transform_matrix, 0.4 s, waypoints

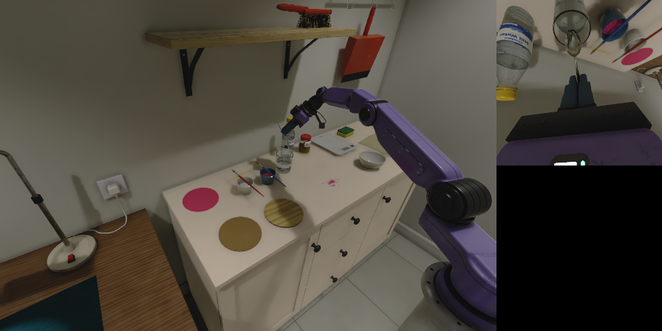R 735 -164 208, 48 40 -78, -65 76 -1, 7. Camera 54 490 646, 69 -47 -55, -56 -83 0
matrix: -0.587 -0.654 0.477 0.735 -0.517 0.756 0.401 -0.164 -0.623 -0.011 -0.782 0.208; gripper: 0.007

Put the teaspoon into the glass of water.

matrix: -0.587 -0.643 0.492 0.737 -0.494 0.766 0.412 -0.162 -0.642 -0.001 -0.767 0.198; gripper: 0.006
